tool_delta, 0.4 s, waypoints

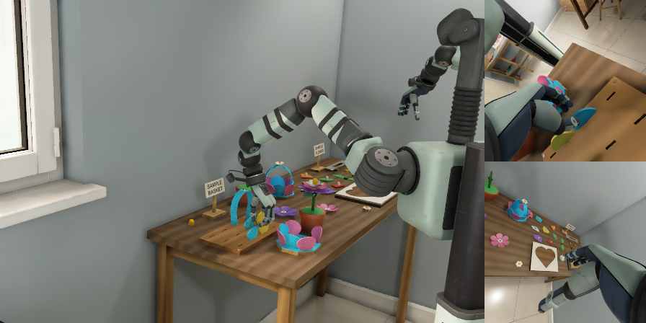R 592 262 1809, 0 100 0, -28 0 96, 81, tips 13 -10 103, 18 89 104, 3 90 105, -11 90 102. L 78 575 1536, -19 97 13, -81 -23 54, 19, tips 13 -23 104, 19 -55 105, 5 -55 105, -8 -34 55. Base. Camera 653, 1 24 97, 100 -5 0

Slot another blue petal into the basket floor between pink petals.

R500500500 L500499501500500500498t500498500i500501500m500501500r500500500 B500500500
